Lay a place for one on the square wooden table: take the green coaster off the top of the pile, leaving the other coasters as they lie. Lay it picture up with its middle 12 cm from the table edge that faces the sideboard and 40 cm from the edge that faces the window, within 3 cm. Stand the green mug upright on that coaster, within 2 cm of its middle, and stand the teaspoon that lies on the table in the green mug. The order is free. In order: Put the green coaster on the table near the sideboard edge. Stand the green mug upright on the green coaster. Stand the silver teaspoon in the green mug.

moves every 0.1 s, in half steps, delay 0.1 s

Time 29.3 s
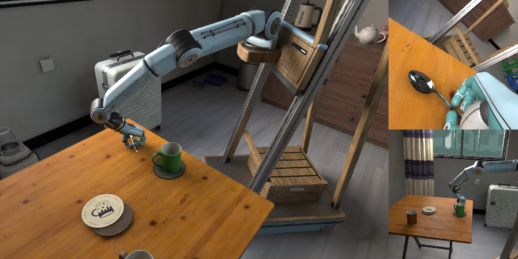C535 R445680462508599487587500550001t517534607i518557608m506544574r490540566l479539560e492573471

Rt500503500i500495500
Rt500500498i500498499
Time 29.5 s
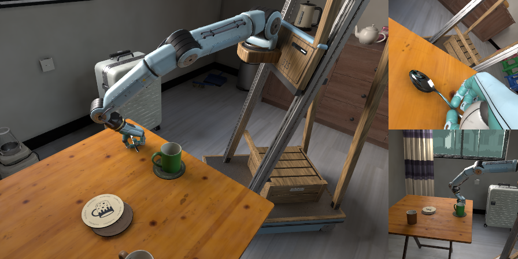C535 R445680462508599487587500550000t517535607i519555608m506544574r490540566l479539560e492573471

Rt501507495i501493495m500500498r500500498l500500498
Rt502514491i503488491m500500497r500500497
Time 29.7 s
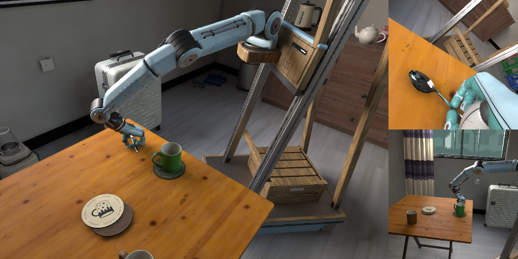C535 R445680462508599487587500550000t517535606i519554608m506544574r490540566l479539560e492572471

Rt502515491i503486491m500500497l501500497
R502492502t502514493i503487492m500500497r500500497
